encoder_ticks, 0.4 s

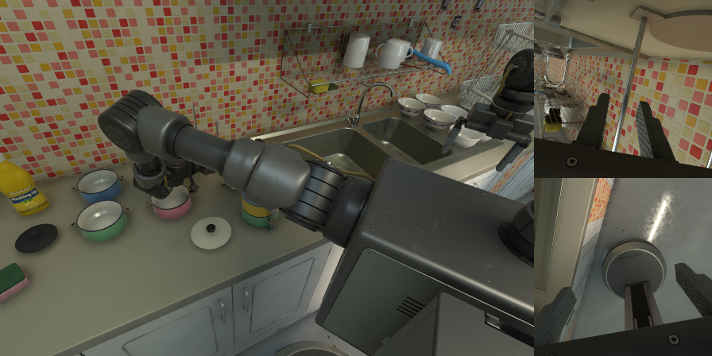R joints 152 -6 -134 99 -27 53 -158, 457 -7 322, 0 0 -100, 0 -100 0, 110. L joints 39 102 -118 94 64 11 -87, 340 697 95, 97 -4 -26, 5 100 1, 30. Torso joints 724. Base. Camera -256 186 678, 67 34 -66, 51 -86 7
3772,1975,518,3176,1744,2650,248,110,2497,3212,702,3115,2778,2171,1055,30,724,0,0,2048

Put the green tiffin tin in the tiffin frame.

3772,1975,518,3176,1744,2650,248,110,2464,3258,662,3132,2816,2200,1052,36,724,0,0,2048
